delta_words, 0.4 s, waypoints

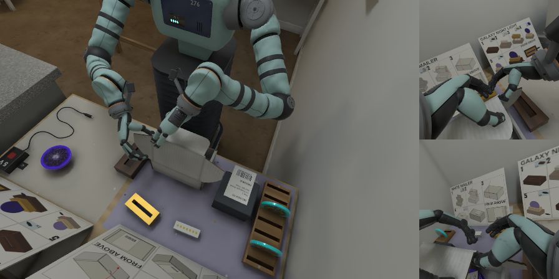R -120 530 306, 85 46 -27, -38 18 -91, 49, tips 13 8 104, 18 69 106, 3 70 105. L -89 504 336, -40 90 16, 38 0 92, 44, tips 14 -11 104, 17 -67 105, 4 -68 105. Base. Camera 704, 8 84 54, 100 -10 0

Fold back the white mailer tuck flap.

R left 30 away 11 tipaway 0 close 6t500506500i500500500 L left 6 down 18 near 9 tipaway 0 open 4t498504500i500500500m500500500 B500500500
